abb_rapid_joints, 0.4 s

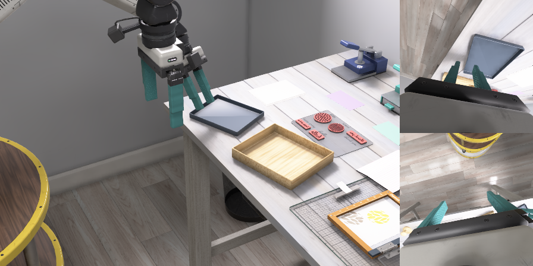R joints -5 9 -5 107 -9 63 4, 515 -196 306, 0 0 -100, 0 100 0, 110. L joints 21 59 23 70 1 44 -78, 777 132 73, 19 -46 -87, 92 40 -1, 36. Camera 93 -1190 949, 38 75 -55, 88 -47 -3
T_ROB_R: MoveAbsJ [-4.8,9.5,-5.5,107.5,-9.3,63.1,3.6], vmax, fine, tool0;
T_ROB_R: g_MoveTo 110.0;
T_ROB_L: MoveAbsJ [21.1,58.9,23.2,70.5,0.7,44.2,-77.8], vmax, fine, tool0;
T_ROB_L: g_MoveTo 36.0;

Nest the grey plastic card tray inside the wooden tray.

T_ROB_R: MoveAbsJ [-4.8,9.5,-5.5,107.4,-9.3,63.2,3.6], vmax, fine, tool0;
T_ROB_L: MoveAbsJ [20.8,59.9,23.0,69.8,0.6,43.6,-77.7], vmax, fine, tool0;
